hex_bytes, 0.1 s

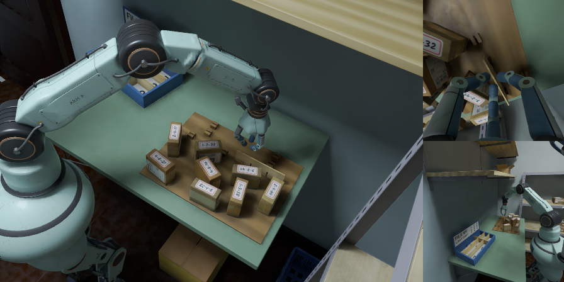R 196 931 755, 1 100 3, 100 -1 6, 15, tips 0 -15 147, 14 8 146, -13 8 147. Base. Camera 1047, 6 78 63, 100 -8 0

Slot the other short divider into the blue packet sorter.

7818888137F07FB845E46800800800800800800800800800800800800
